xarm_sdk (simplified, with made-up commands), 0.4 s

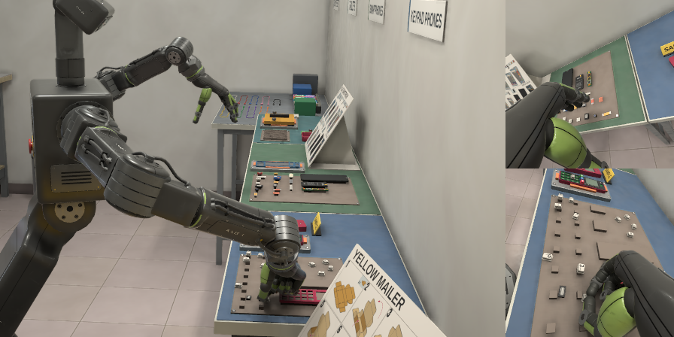R 373 -385 889, -23 20 -95, 71 71 -2, 0, tips 18 38 105, 19 53 107, 6 43 69, -10 41 61, -21 40 55. L 448 304 1145, 0 0 -100, -100 0 0, 96, tips 15 12 123, 21 -106 124, 4 -106 125, -13 -107 122, -28 -104 102. Base. Camera -83 -1639 1505, 31 92 -24, 95 -31 3
right.set_servo_cartesian([373.0, -385.1, 889.4, -178.6, -17.9, 134.6])
right.set_gripper_position(0)
right.move_thumb(17.9, 38.3, 105.4)
right.move_index(19.1, 52.7, 107.0)
right.move_middle(6.4, 43.2, 69.1)
right.move_ring(-9.7, 40.6, 61.3)
right.move_little(-21.2, 40.1, 55.4)
left.set_servo_cartesian([447.7, 303.8, 1144.7, 179.9, 0.1, -90.0])
left.set_gripper_position(850)
left.move_thumb(15.0, 12.0, 123.1)
left.move_index(21.1, -105.6, 124.2)
left.move_middle(4.0, -106.2, 125.3)
left.move_ring(-12.6, -106.9, 121.5)
left.move_little(-28.2, -104.4, 102.2)
base.move(0.0, 0.0, 0.0)

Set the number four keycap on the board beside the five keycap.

right.set_servo_cartesian([373.4, -385.4, 896.5, -178.7, -17.9, 134.6])
right.set_gripper_position(37)
right.move_thumb(17.5, 32.9, 106.2)
right.move_index(18.3, 61.2, 107.7)
right.move_middle(6.4, 43.2, 73.8)
right.move_ring(-9.7, 40.4, 65.9)
right.move_little(-21.6, 40.3, 58.3)
left.set_servo_cartesian([447.6, 303.9, 1144.7, 180.0, 0.1, -90.0])
base.move(-0.1, 0.0, 0.0)
